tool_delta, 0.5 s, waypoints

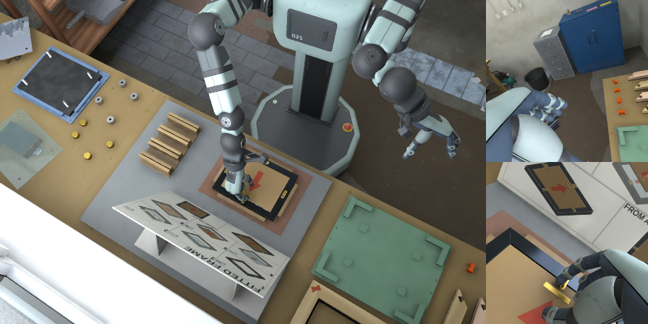R -57 1219 422, 40 92 5, -49 26 -83, 12, tips 13 20 105, 20 59 105, 5 30 61, -8 34 56. L 362 882 380, 1 91 -42, -100 0 -2, 81, tips 13 10 103, 18 -89 104, 3 -89 105, -11 -90 102. Base. Camera 1265, -5 92 39, 100 6 0

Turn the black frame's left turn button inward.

R542471505500510499499t500500500i500499500m500500500r500500501 L500500500 B500500500
